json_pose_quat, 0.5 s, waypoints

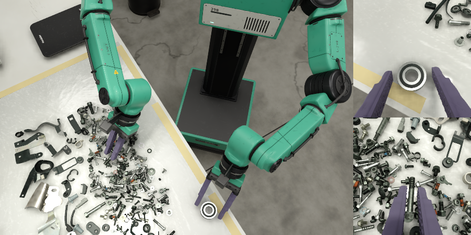R 581 -278 36, 52 -26 -81, -45 -89 0, 15. L 658 35 24, 63 -17 -76, -27 -96 0, 60. Camera 786 -24 875, -39 -10 -91, -25 97 0
{"right": {"position": [0.581, -0.278, 0.036], "rotation": [0.071, 0.926, -0.219, 0.299], "gripper": 0.015}, "left": {"position": [0.658, 0.035, 0.024], "rotation": [0.047, 0.928, -0.126, 0.347], "gripper": 0.060}}

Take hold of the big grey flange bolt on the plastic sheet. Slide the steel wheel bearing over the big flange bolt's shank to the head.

{"right": {"position": [0.586, -0.280, 0.017], "rotation": [0.070, 0.925, -0.218, 0.302]}, "left": {"position": [0.660, 0.036, 0.015], "rotation": [0.046, 0.928, -0.126, 0.348]}}
